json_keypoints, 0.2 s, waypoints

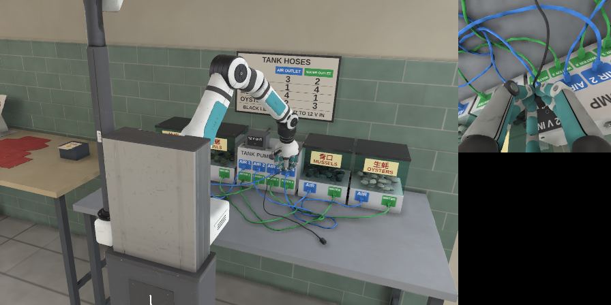R 630 -203 159, 31 0 -95, 93 19 31, 12, tips 0 -11 145, 12 -1 145, 12 11 146, -12 7 145, -7 -3 143. Base. Camera -838 -469 751, 88 32 -34, 35 -94 2
{"arm": {"points": [592.1, -202.9, 273.4, 614.7, -205.8, 154.5, 644.3, -199.7, 164.2], "thumb": [0.0, -11.1, 145.0], "index": [11.7, -1.3, 144.7], "middle": [12.5, 11.3, 146.5], "ring": [-11.6, 7.1, 145.0], "little": [-7.1, -3.2, 142.9]}, "base": [0.0, 0.0, 0.000]}

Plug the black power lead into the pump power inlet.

{"arm": {"points": [607.0, -202.5, 273.3, 635.3, -204.3, 156.2, 653.9, -200.4, 162.4], "thumb": [0.0, 2.3, 136.7], "index": [-7.8, 2.6, 131.6], "middle": [-4.5, -5.7, 132.2], "ring": [4.7, -7.2, 131.3], "little": [8.4, 2.8, 131.7]}, "base": [0.2, 0.0, 0.000]}
